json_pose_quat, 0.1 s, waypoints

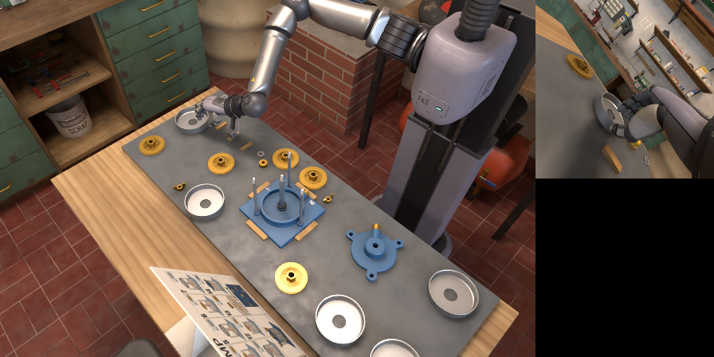R 486 -491 921, 15 -43 -89, 31 -84 45, 22, tips 13 22 104, 17 56 105, 4 57 105, -11 57 102. Base. Camera 938 305 1755, -41 -47 -78, -73 68 -3
{"arm": {"position": [0.486, -0.491, 0.921], "rotation": [0.229, 0.958, 0.169, 0.039], "gripper": 0.022, "thumb": [0.013, 0.022, 0.104], "index": [0.017, 0.056, 0.105], "middle": [0.004, 0.057, 0.105], "ring": [-0.011, 0.057, 0.102]}, "base": [0.000, 0.000, 0.000]}

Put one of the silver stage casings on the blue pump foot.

{"arm": {"position": [0.487, -0.501, 0.895], "rotation": [0.229, 0.958, 0.169, 0.040]}}
